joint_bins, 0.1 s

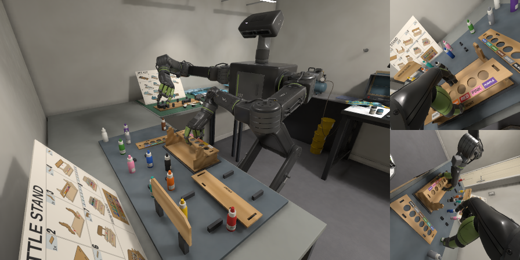R joints 92 75 -76 114 114 -61 -65, 450 -247 1022, 49 3 -87, -4 100 2, 52, tips 15 2 125, 15 92 126, 6 44 74, -10 40 66, -21 39 60. L joints 82 13 -91 117 45 -99 101, 408 -31 877, 0 1 -100, -100 -1 0, 52, tips 14 -12 124, 24 -80 125, 6 -80 125, -10 -42 56, -22 -42 51. Torso joints 357. Base. Camera 850 588 1283, -53 -74 -42, -81 59 -1

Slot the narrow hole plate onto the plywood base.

128 128 128 128 128 128 128 138 128 128 128 128 128 128 128 128 128 128 128 128 128 128 128 128 128 128 128 127 128 128 100 128 128 128 128 128 128 128 128 128 128 128 128 128 128 128 128 128 128 128
